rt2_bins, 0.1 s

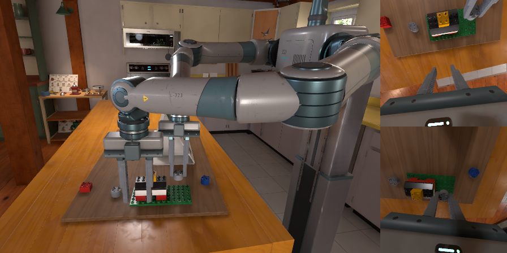R 602 179 1057, 5 23 -97, -98 19 0, 30. L 726 317 1080, 0 0 -100, -99 12 0, 45. Base. Camera 702 809 1430, -20 -93 -32, -98 20 3

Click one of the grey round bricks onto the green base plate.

0 127 128 121 128 128 130 215 128 128 128 128 128 128 164 128 128 128
